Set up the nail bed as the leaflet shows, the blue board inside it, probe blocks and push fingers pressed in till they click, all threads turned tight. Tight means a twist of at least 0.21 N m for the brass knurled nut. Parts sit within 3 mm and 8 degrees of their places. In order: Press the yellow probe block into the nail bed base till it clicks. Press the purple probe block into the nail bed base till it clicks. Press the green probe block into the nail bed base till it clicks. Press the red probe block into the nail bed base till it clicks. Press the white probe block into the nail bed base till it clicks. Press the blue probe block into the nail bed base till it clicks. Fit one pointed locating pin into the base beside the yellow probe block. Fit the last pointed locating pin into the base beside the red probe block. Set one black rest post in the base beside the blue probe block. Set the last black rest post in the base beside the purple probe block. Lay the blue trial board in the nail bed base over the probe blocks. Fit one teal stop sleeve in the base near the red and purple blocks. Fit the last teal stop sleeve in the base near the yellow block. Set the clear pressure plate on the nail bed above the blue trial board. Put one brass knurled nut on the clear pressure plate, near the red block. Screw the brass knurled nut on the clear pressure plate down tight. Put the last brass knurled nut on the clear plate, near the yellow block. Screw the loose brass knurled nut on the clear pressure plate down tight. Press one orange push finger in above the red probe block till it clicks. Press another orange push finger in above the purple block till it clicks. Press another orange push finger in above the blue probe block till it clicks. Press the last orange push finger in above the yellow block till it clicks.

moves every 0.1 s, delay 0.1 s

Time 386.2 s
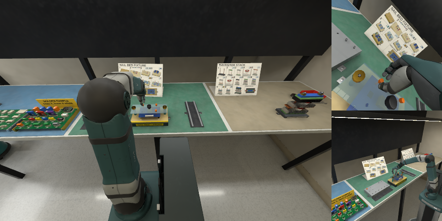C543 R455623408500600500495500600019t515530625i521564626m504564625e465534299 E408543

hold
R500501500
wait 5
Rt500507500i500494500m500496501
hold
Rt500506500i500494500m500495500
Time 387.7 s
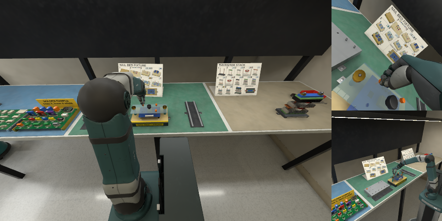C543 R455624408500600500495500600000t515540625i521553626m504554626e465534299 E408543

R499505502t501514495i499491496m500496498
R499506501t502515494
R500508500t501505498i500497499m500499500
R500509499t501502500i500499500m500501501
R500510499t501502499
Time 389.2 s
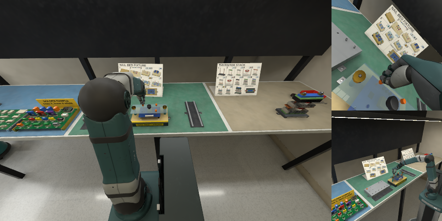C543 R455624408500600500494500600000t514547623i524549625m504551624e465534300 E408543

R488478502500497500500t502486501i499511500m500509500
R469480505500493500500t502480502i500515501m500509501
R454485508500491500500t501483501i501514501m500511501
R446491509500490500500t500492501i500508501
R443495509500489500500
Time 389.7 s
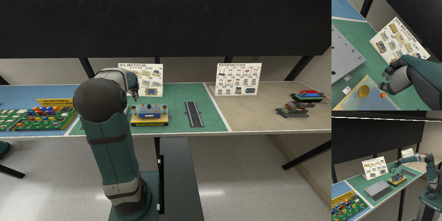C543 R442615411500600500485500599021t515528624i522565626m504564625e463534299 E408543

R442497509500489500500
R441498509500490500500
R441499509500491501500
R441499508501491501500
R441500508501491501500
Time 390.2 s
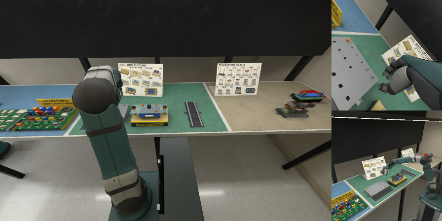C543 R413614416500600499467501594024t515528625i522566626m504566625e455538308 E408543

R442501508500491500500
R442501509500492500500
R442503509500492501500
R442505508501492501500
R443508508501493501500
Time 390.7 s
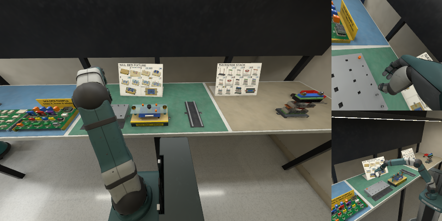C543 R384614421501600499453501588024t515528625i522566626m504566625e443547319 E408543

R443511508501493501500
R445516508500494501500
R448523508500494500500
R456531507501495500500
R465540505501496501500
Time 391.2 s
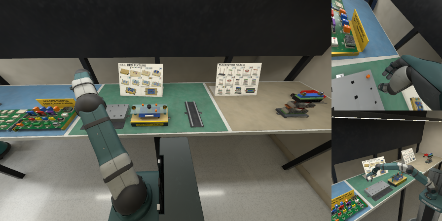C543 R356623425501600499443501582024t515528625i522566626m504566625e427565330 E408543

R478542503501498501500
R489540501
R496532500
R499523500
R500514500
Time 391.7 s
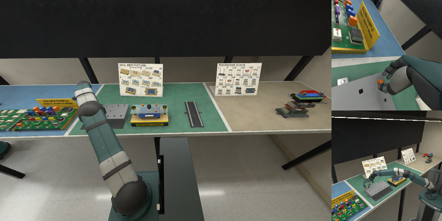C543 R348642426500600500441500580024t515528625i522566626m504566625e421578334 E408543

hold
hold
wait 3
R500499499
R499499498
hold
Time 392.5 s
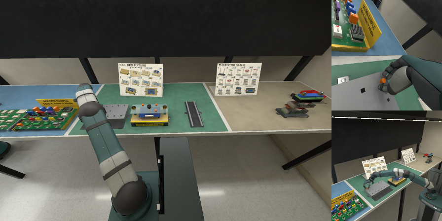C543 R348644426500600500441500581024t515528625i522566626m504566625e421578335 E408543

hold
R500499500
hold
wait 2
Rt500507500i500493500m500496501
hold
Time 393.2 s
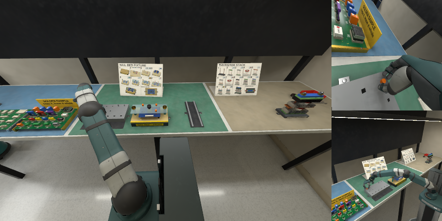C543 R348644426500600500441500580024t515528625i522566626m504566625e420578335 E408543

Rt500506500i499493500m500495500
Rt500506499i499493499m500494499
Rt500505500i500493500m500494500
Rt500505500i500493500m500495500
Rt500501500i500497499m500499500
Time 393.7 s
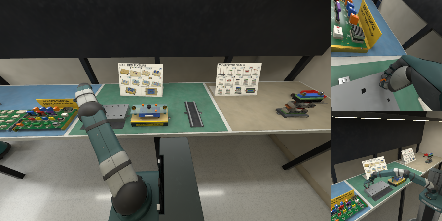C543 R348644426500600500441500580007t515536625i521557626m504559625e420578335 E408543

Rt501505498i499496498m500499499
Rt501509496i499494496m501498498
Ri500497497
R500494500t501510497i500495497m500496499
R500483500t501508498
